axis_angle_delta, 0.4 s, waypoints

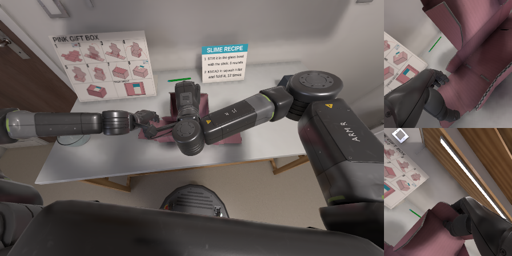R 451 72 987, 73 3 -69, 67 19 72, 0, tips 17 45 123, 23 57 126, 3 55 127, -13 53 122, -27 51 109. L 394 227 817, 2 0 -100, -99 16 -1, 78, tips 15 0 124, 21 -93 125, 4 -93 125, -12 -93 121, -27 -95 107. Base. Head 6 54. Camera 98 8 1325, 53 6 -85, 10 -99 -1

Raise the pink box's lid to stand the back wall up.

right position: -1.4 0.0 -0.2; rotation: -0.18 0.98 -0.12 0.5; thumb: 0.0 3.0 -1.7; index: -0.3 -1.8 -0.8; middle: 0.1 -1.0 -0.4; ring: 0.0 -0.3 -0.1; little: 0.2 -0.2 0.0
left position: -0.1 0.1 -1.6; rotation: -0.28 0.96 -0.04 0.4; gripper: 6.4; thumb: 0.2 -0.9 0.1; index: 0.0 -0.1 0.0; middle: 0.1 -1.1 0.0; ring: 0.0 0.0 0.0; little: 0.0 0.0 0.0
